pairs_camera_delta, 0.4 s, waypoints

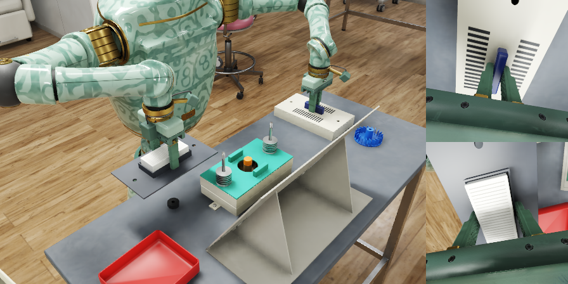R -115 38 959, 4 81 58, 70 39 -60, 56. L 337 -116 1329, 3 82 58, -71 42 -56, 13. Base. Camera 1536, -3 -81 -58

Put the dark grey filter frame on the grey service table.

R: position x=-107 y=+113 z=-23 rotation rx=-0.1 ry=-0.1 rz=+0.4 grip=-10 | L: position x=+0 y=+2 z=+2 rotation rx=+0.1 ry=+0.1 rz=+0.0 grip=-13 | base forward=+0 left=+0 turn_left=+0.0
